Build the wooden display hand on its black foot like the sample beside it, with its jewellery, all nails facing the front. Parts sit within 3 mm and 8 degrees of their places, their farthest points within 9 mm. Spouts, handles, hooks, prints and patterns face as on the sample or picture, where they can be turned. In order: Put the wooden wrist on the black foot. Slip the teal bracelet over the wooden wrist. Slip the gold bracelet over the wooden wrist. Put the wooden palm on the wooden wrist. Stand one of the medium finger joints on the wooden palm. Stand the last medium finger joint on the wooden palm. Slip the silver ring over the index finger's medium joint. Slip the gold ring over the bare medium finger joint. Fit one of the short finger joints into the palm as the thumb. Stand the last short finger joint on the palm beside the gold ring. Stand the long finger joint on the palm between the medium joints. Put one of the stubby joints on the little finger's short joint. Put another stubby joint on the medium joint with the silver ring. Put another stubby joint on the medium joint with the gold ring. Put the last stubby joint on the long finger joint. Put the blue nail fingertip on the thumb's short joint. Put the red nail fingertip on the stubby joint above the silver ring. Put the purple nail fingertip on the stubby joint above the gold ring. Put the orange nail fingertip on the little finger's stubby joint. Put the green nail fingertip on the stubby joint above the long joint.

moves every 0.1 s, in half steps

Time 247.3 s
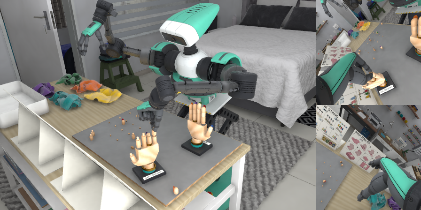C526 R417583576499600501429500430096t515488623i521606624m504606625r487607622l472604602e429600648 L489628464495600501550504413000t515464624i516447626m507456563r490457556l478458551e572599478

L499528499
L499532499
L500534497
Lt502482493i503520491m500499499
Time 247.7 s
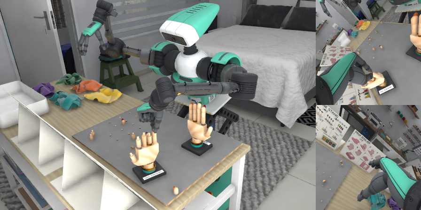C526 R417583576499600501429500430096t515488623i521606624m504606625r487607622l472604602e429600648 L489630464494600500550503413000t515464624i517447626m507456563r490457556l478458551e572600478

hold
L499516496
L499504496
L499502496
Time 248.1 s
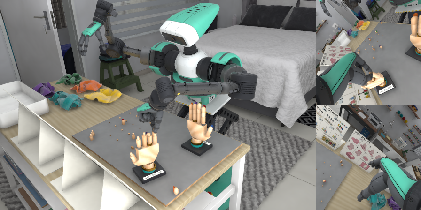C526 R417583576499600501429500430096t515488623i521606624m504606625r487607622l472604602e429600648 L489630463495600501550503413000t515465624i517448626m507455562r490457556l478458551e572600478

L501502499500500500500
hold
hold
Lt502486495i502514494
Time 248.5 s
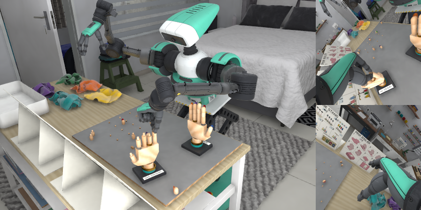C526 R417583576499600501429500430096t515488623i521606624m504606625r487607622l472604602e429600648 L489630463495600501550503413000t514465624i517448626m507455562r490457556l478458551e572600478

Lt501495499i501505499
L500502500t500501500i500499500
Lt500501500i500499500
Lt500502500i500498500
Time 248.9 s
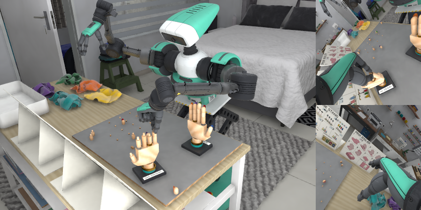C526 R417583576499600501429500430096t515488623i521606624m504606625r487607622l472604602e429600648 L489630463495600501550503413002t514468624i517448626m507455562r490457556l478458551e572600478

Lt500501500i500496500
Lt501504500i499488501m500501502r500501501l500501501
Lt501511499i498478499m500501505r500503503
Li498475497m500501506r500502506l501502505
Lt500505500i498486498m500500505r500501504l501501503
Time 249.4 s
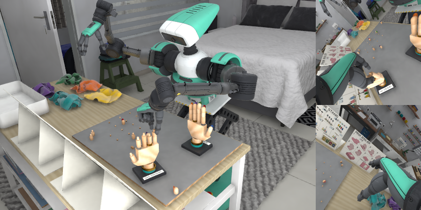C526 R417583575499600501429500430096t515488623i521606624m504606625r487607622l472604602e429600648 L489630463495600501550503413019t515477624i515430626m507456567r490460559l478460553e572600478

Lt500499501i500500499m500500506r500500503l501501506
Li500506501m500501505r500500502
Lt500498500r500500502l500501504
Lr500500502l500500502
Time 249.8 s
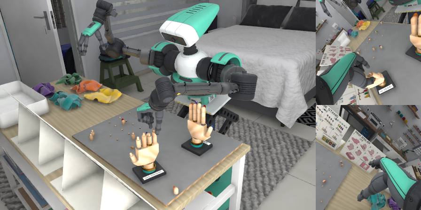C526 R417583575499600501429500430096t515488623i521606624m504606625r487607622l472604602e429600648 L489630463495600501550503413018t515476625i515430625m507457573r490460563l479461559e572600478

Lr500500502
Lm499500501r500500502
L500498500
L499478501500496500500r500500501
L497456506500490500500e499476504
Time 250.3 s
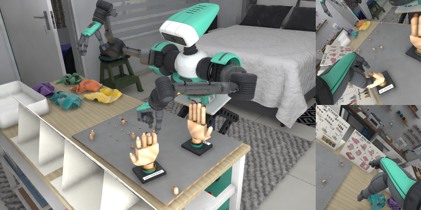C526 R417583575499600501429500430096t515488623i521606624m504606625r487607622l472604602e429600648 L489628463495600501551503414017t515476624i515430626m506457574r490460566l478461560e572600478

L480454517500480500500e501472507
L460466531500468500500e501476504
L445490543500462500500e501484504
L439512549501460501500e501492501
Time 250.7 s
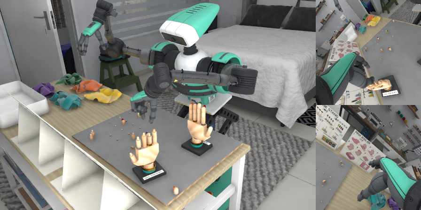C526 R417583576499600501429500430096t515488623i521606624m504606625r487607622l472604602e429600648 L482621469496600500567503426017t515476624i515430626m506457574r490460566l478461560e572595479

L436524549501460501500e499496501
L437526548501460501500e494492503
L436524549501460501500e487488504
L436524549501460501500e482482507
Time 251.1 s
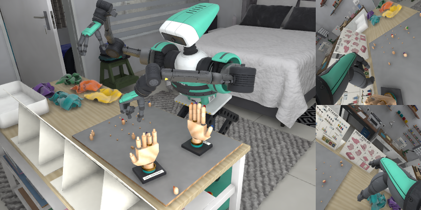C526 R417583575499600501429500430096t515488623i521606624m504606625r487607622l472604602e430599648 L469625479496600500585503448017t515476624i515430626m506457574r490460566l478461560e570594479

L435526550500460503500e476478510
L436526549499460501500e470474513
L436528549500460500500e460470517
L435524550500460503500e456466521
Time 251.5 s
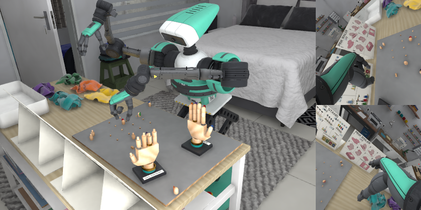C526 R417583575499600501429500430096t515488623i521606624m504606625r487607622l472604602e429600648 L455630489496600499597503474017t515476624i515430626m506457574r490460566l478461560e564589482

L436526552500460503500e449462528
L437526550500460503500e440462533
L435524548501460501500e435460542
L436526549501460501500e430458552
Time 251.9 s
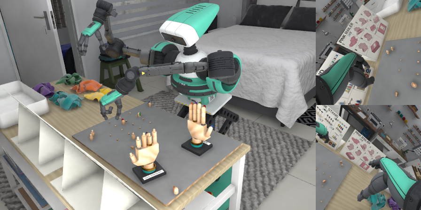C526 R417583575499600501429500430096t515488623i521606624m504606625r487607622l472604602e429600648 L442635499496600498600504503017t515476624i515430626m506457574r490460566l478461560e552582488

L436526549499460501500
L436526549499460501500
L436524549500458503500e423498556
L436526549500458503500e423520550
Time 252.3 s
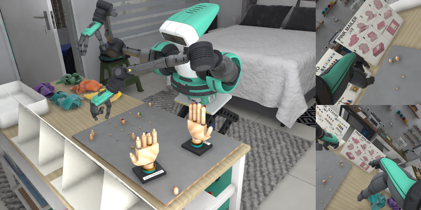C526 R417583576499600501429500430096t515488623i521606624m504606625r487607622l472604602e429600648 L428640509496600497595505531017t515476624i515430626m506457574r490460566l478461560e536577500

L436528549500460503500e423530553
L437534545501460501500e423542556
L443544542501460501500e426554556
Re501494499 L452556536500460503500e433566555
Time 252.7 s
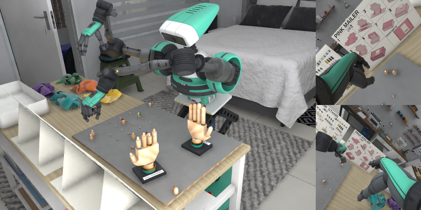C526 R417583576499600501429500430096t515488623i521606624m504606625r487607622l472604602e429600648 L415647519496600497582505557017t515476624i515430626m506457574r490460566l478461560e519587511

L463564525499462501500e444572549
L477566514499466501500e459570538
L489554506500476503500e476554521
L496542501500486503500e489538508
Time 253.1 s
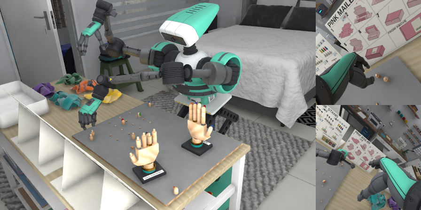C526 R416583576499600501429500430096t515488623i521606624m504606625r487607622l472604602e430599649 L410658522496600495567506574017t515476624i515430626m506457574r490460566l478461560e510601519

L499526499e494526500
L499514501e497518497
L500506500e500506497
hold
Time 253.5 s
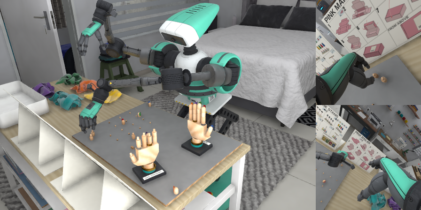C526 R417583575499600501429500430096t515488623i521606624m504606625r487607622l472604602e430599649 L409662522495600495564506577017t515476624i515430626m506457574r490460566l478461560e510606519

hold
hold
L501514499t500498500i500504500
L501526499t500495500i500506500
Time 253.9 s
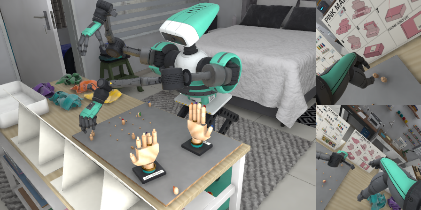C526 R417583576499600501429500430096t515488623i521606624m504606625r487607622l472604602e430599649 L409663522495600495564507577016t515475624i515431626m506457574r490460566l478461560e510606519

L501532499500500497500i500506500e499522499
L501528499t500496500i501506500e499524499
L500524500t500496500i501506500e501520499
L500514500t500496500i501506500e501508499
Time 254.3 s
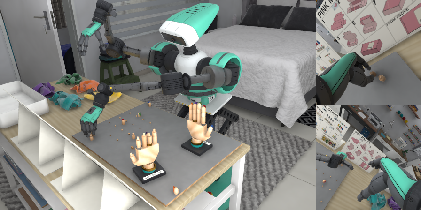C526 R417583575499600501429500430096t515488623i521606624m504606625r487607622l472604602e430599649 L409668522497600495564506577007t515470624i516439626m506457574r490460566l478461560e509611519

Lt500496500i500506500e503506497
Lt500496500i500506500
Lt500496500i501506499
Lt500495500i501506499
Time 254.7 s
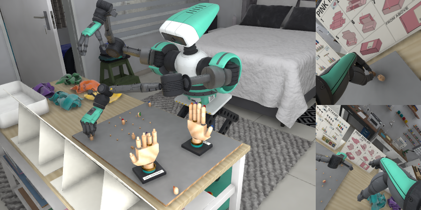C526 R417583575499600501429500430096t515488623i521606624m504606625r487607622l472604602e430599649 L410669522497600495564506577000t515466625i516445626m506457574r490460566l478461560e509612519

Lt500498499i501504499
Lt500494498i501508497m501500498r500500499l501500499
Lt501491497i502511496m501500497r500500497l501500497
Lt501490497m500500497
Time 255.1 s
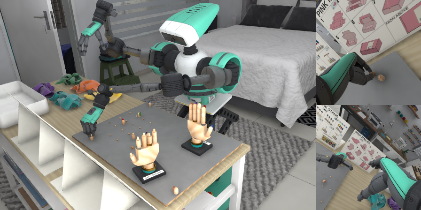C526 R417583575499600501429500430096t515488623i521606624m504606625r487607622l472604602e430599649 L410669522497600495564506577000t515465624i517447626m506457572r490460565l479461558e509612519

L501500499t501489497m500500497r500500497l501500497
L507480493500496500500m500500497r500500497
L517460483500492500500t501490497m500500497l500500498e513484476
L538452462500488500500m500500497r500500497l500500498e527472454
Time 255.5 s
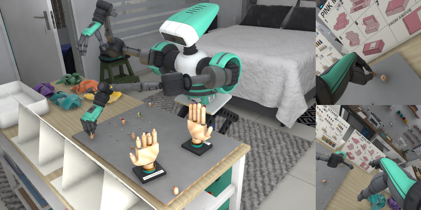C526 R416583576499600501429500430096t515488623i521606624m504606625r487607622l472604602e430599649 L411665520497600495562506578000t515465624i517447626m506457569r490460561l479461555e510610517

L557456441500482500500e540464438
L568454430500480500500m500500497r500499497l500499498e549460432
L570458428501478499500e551466438
L570456428501478499500e554466444
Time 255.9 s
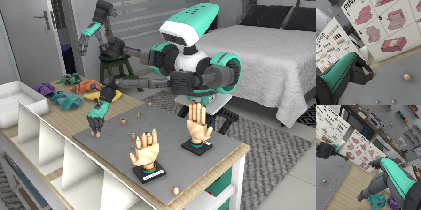C526 R417583575499600501429500430096t515488623i521606624m504606625r487607622l472604602e430599649 L422657509497600495553506585000t515465624i517447626m506457566r490460558l479460553e520604503

L568456430501478499500t502491497m500499498r500499499l500499498
L570456428500480500500
L570456428499480499500
L570458428499478499500t501490497m500499499r500499499e555472465
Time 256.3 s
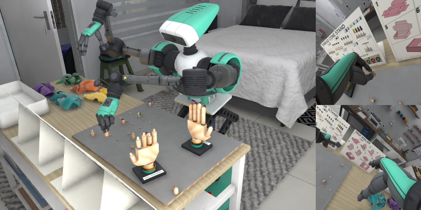C526 R417583576499600501429500430096t515488623i521606624m504606625r487607622l472604602e430599649 L438646492497600494538506592000t516465624i517447626m506456563r490459557l478459551e532599493

L568458430501478499500e557472469
L568456430501478499500e555472474
L568456430500480500500r499499499
L568458430499480499500
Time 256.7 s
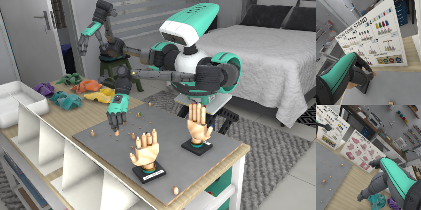C526 R417583576499600501429500430096t515488623i521606624m504606625r487607622l472604602e430599649 L451638480498600494525506597000t516465624i517447626m506455563r490458556l478459551e544594487

L568456430500480500500
L567456431500478500500
L567456431500478500500e550480490
L563462435499480499500
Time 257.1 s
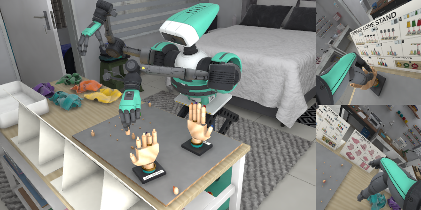C526 R417583575499600501429500430096t515488623i521606624m504606625r487607622l472604602e430599649 L467627463498600494508506599000t516465624i517447626m506455563r490457556l478459551e555592483

L556466442499484499500
L540484458500488500500
L526500475500492500500
L511510489
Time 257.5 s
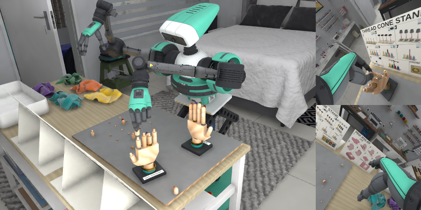C526 R417583575499600501429500430096t515488623i521606624m504606625r487607622l472604602e430599649 L476623454499600494499506600000t516465624i517447626m506455563r490457556l478459551e561591481

L504508496
L500506500
Lt502490497
hold
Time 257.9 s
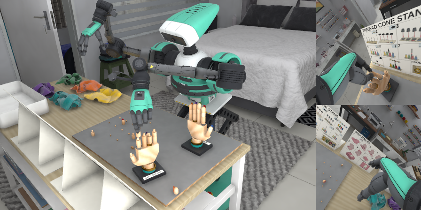C526 R417583575499600501429500430096t515488623i521606624m504606625r487607622l472604602e430599649 L476624453499600494499506600000t516465624i517447626m506455563r490457556l478459551e561591481

hold
L499502499501500499500
L496502496507500496500
L496504496510500496500
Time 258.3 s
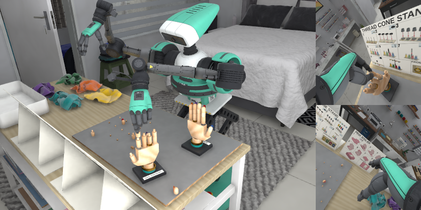C526 R417583575499600501429500430096t515488623i521606624m504606625r487607622l472604602e430599649 L476624453500600496499504600000t516465624i517447626m506455563r490457556l478459551e560591482

L497508497
L500510500
L501512501
L501512501
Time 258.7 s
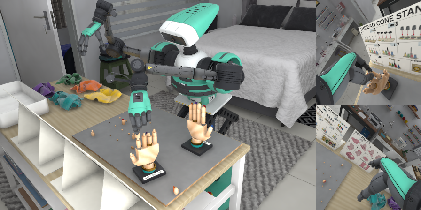C526 R417583575499600501429500430096t515488623i521606624m504606625r487607622l472604602e430599649 L475625453501600498499502600000t516465624i517447626m506455563r490457556l478459551e559592481

L500516500
L500518500
L500500500
hold
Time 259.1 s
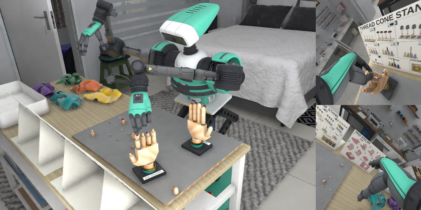C526 R417583576499600501429500430096t515488623i521606624m504606625r487607622l472604602e430599649 L475626453501600498499502600000t516464624i517447626m506455563r490457556l478459551e559592481

hold
hold
hold
hold
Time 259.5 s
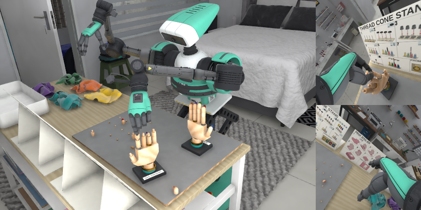C526 R417583575499600501429500430096t515488623i521606624m504606625r487607622l472604602e430599649 L475625453501600498499502600000t516464624i517447626m506455563r490457556l478459551e559592481

L499504501500500494500t502488496i501512496r500499500
L494506503499500490500t503482494i502518493
L494512503t503481493i503519492
L497518503499500496500i502520492
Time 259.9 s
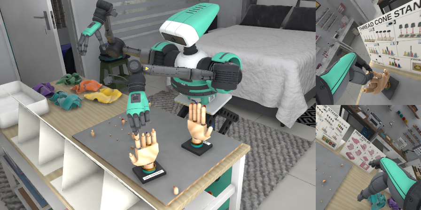C526 R417583576499600501429500430096t515488623i521606624m504606625r487607622l472604602e430599649 L475626453505600498499502600000t516464624i517447626m506455563r490457556l478459551e557592482

L501524501i502520491
L501528499
L501532499
L500536500
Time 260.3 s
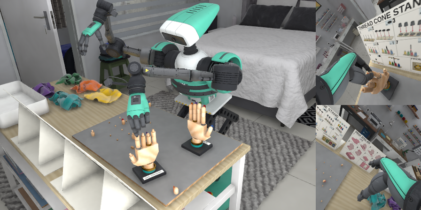C526 R417583576499600501429500430096t515488623i521606624m504606625r487607622l472604602e430599649 L475628453506600497499503600000t517463624i516447626m506455563r490457556l478459551e557593482

hold
L501526499t500482493
L501514499
L501504499
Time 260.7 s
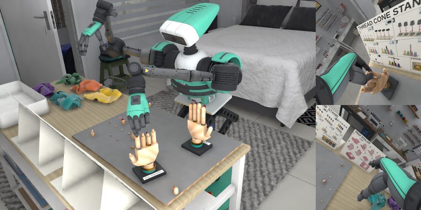C526 R417583576499600501429500430096t515488623i521606624m504606625r487607622l472604602e430599649 L475628454506600497499503600000t517463624i516447626m506455563r490457556l478459551e557593482

L501502499
hold
hold
hold
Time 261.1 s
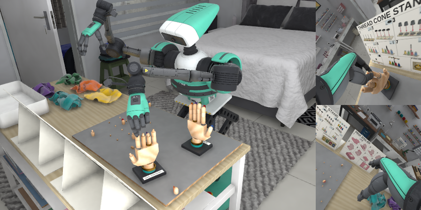C526 R417583576499600501429500430096t515488623i521606624m504606625r487607622l472604602e430599649 L475628453506600497499503600000t517464624i516447626m506455563r490457556l478459551e556593482

L500502500t501486495i503515494
Lt500495499i501505499
Lt500501500i500499500
Lt500501500i499499500
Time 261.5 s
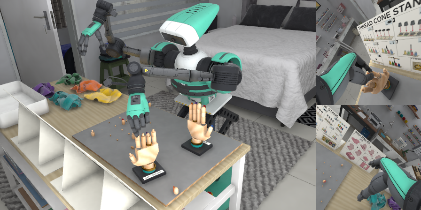C526 R417583576499600501429500430096t515488623i521606624m504606625r487607622l472604602e430599649 L475627453506600497499503600000t517465624i517446626m506455563r490457556l478459551e556593482

L500502500t500502500i499498500
Lt500501499i499496500
Lt500504499i499491499m500501502r500501501l500501501
Lt499511500i498481498m500501506r500500503l501502503
Lt499511500i499482498m500501507r500501504l501502505
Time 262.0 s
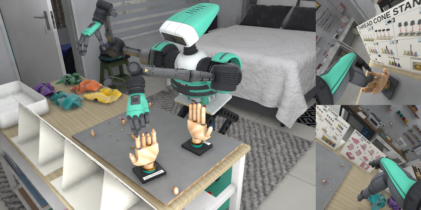C526 R417583575499600501429500430096t515488623i521606624m504606625r487607622l472604602e430599649 L475627453506600498499503600009t516472624i515439625m506456565r490457557l478460552e556593482

Lt499506501i499490500m500500504r500503505
Lt499500500i500499501m500500502r500502505
Lm500500502r500501505l500500502
Lt500498500i500502500
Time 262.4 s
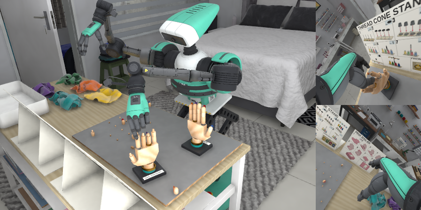C526 R417583575499600501429500430096t515488623i521606624m504606625r487607622l472604602e430599649 L475627453506600498499503600019t515477624i515429626m506456570r490460564l478461556e556593482

Lm500500502l500500502
L501498501m500500502r500500501
L501480501500504500500m500500502l501500502
L500460506500508500500m500500502
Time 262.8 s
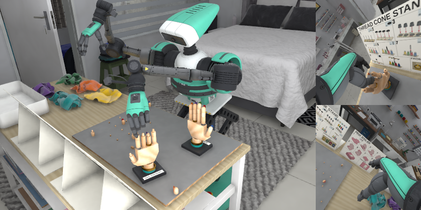C526 R417583575499600501429500430096t515488623i521606624m504606625r487607622l472604602e430599649 L475626453507600498500502600018t515476624i515430625m507457572r490460566l478461559e556592482

L494460528500518503500m500500502e506476506
L490476555503530503500e518482502
L487502572503536503500e517494497
L485524579503536503500e517504494
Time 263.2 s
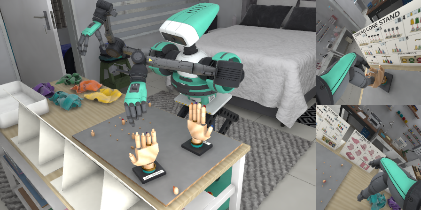C526 R417583576499600501429500430096t515488623i521606624m504606625r487607622l472604602e430599649 L472621465504600497521502598018t515476625i515430625m507457574r490460566l479461559e559590482

L484540583503536503500
L484540583501538504500
L487540583500538503500
L487538583501536501500
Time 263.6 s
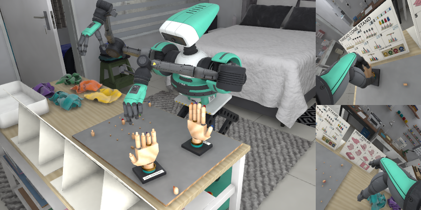C526 R417583575499600501429500430096t515488623i521606624m504606625r487607622l472604602e430599649 L469629482501600497547502588018t515476625i515430625m507457574r490460566l479461559e562593481

L485540585503536503500
L484540583503538503500e496508499
L484540583501538504500e492508500
L485538585500536503500e489508500
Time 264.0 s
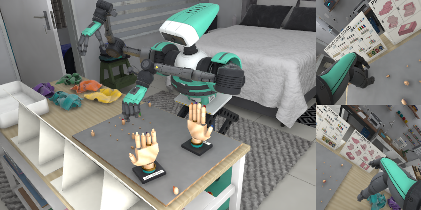C526 R417583575499600501429500430096t515488623i521606624m504606625r487607622l472604602e430599649 L465637500498600497568503573017t515476625i515430625m507457574r490460566l479461559e560595480

L487544583500536503500e486510500
L485542579500536503500
L487558572500538503500
L487564561500538503500
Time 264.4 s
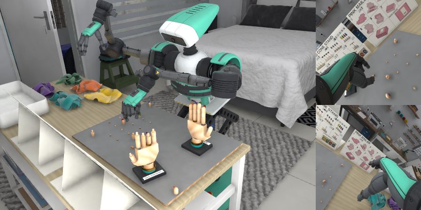C526 R417583576499600501429500430096t515488623i521606624m504606625r487607622l472604602e430599648 L462647516496600497585505552017t515476625i515430625m507457574r490460566l479461559e556599480

L491572542500534503500
L494570525500530503500
L497558511500520503500e509520494
L499542504500512503500
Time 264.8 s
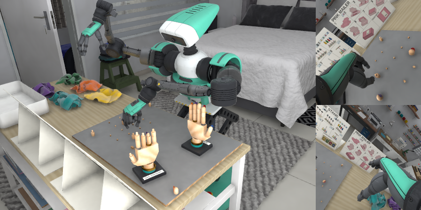C526 R417583575499600501429500430096t515488623i521606624m504606625r487607622l472604602e430599649 L461660520494600497593506535017t515476625i515430625m507457574r490460566l479461559e556606479

L499524501
L500516500
hold
hold
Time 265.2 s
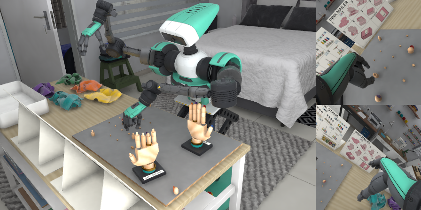C526 R417583575499600501429500430096t515488623i521606624m504606625r487607622l472604602e430599649 L460662520494600498594507534017t515476625i515430625m507457574r490460566l479461559e556607479

L500502500
hold
L500504500t500497500i500503500
L500514500t500495500i500505500
L500524500t500495500i500505500
L500530500t500495500i501505500
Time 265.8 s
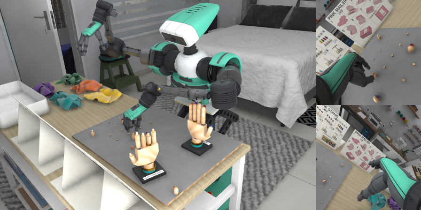C526 R417583575499600501429500430096t515488623i521606624m504606625r487607622l472604602e430599649 L460665520494600498594507534010t515471625i515435626m507457574r490460566l479461559e556608479

L500530500t500496500i501505500
L500522500500500500500t500496500i501505500
L501516501t500495500i500505500
Lt500495500i500505500
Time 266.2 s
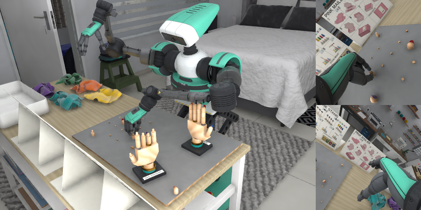C526 R417583575499600501429500430096t515488623i521606624m504606625r487607622l472604602e430599649 L460669520494600498594506534002t515465625i516441626m507457574r490460566l479461559e555611479

Lt499495500i500505500
L500502500t500495500i501506500
Lt500499499i500502499
Lt501495498i501506498m500500499r500500499l500500499
